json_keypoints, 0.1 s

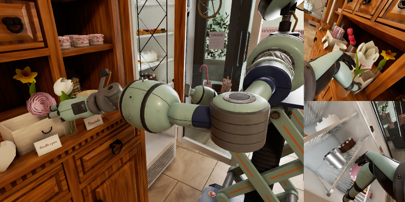R 667 -80 855, 85 33 -42, 33 -94 -7, 96, tips 15 -12 123, 21 106 124, 4 106 126, -12 107 122. L 595 604 1038, 86 -28 -43, -31 -95 -1, 50, tips 15 -14 125, 24 -79 125, 6 -79 125, -10 -40 66. Camera 22 911 1296, 54 -75 -38, -82 -57 -3
{"right": {"points": [565.6, -119.6, 905.0, 648.3, -25.5, 859.4, 686.5, -134.7, 850.9], "thumb": [15.0, -12.2, 122.9], "index": [20.7, 106.0, 124.1], "middle": [3.5, 106.2, 125.5], "ring": [-12.3, 107.0, 121.8]}, "left": {"points": [491.5, 637.1, 1090.3, 583.8, 570.9, 1038.1, 605.4, 637.2, 1038.7], "thumb": [15.1, -14.2, 124.6], "index": [23.6, -79.0, 125.2], "middle": [5.8, -78.8, 125.4], "ring": [-10.0, -39.8, 66.1]}}

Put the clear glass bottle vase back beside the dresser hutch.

{"right": {"points": [565.6, -119.6, 905.0, 648.3, -25.6, 859.3, 686.5, -134.5, 850.9], "thumb": [15.0, -12.5, 123.3], "index": [20.6, 106.2, 124.2], "middle": [3.6, 106.3, 125.5], "ring": [-12.1, 106.9, 121.8]}, "left": {"points": [491.4, 637.3, 1090.4, 584.9, 574.9, 1038.2, 604.0, 633.7, 1038.8], "thumb": [15.1, -18.2, 124.6], "index": [23.6, -74.0, 125.2], "middle": [5.8, -73.8, 125.4], "ring": [-10.0, -39.5, 66.3]}}
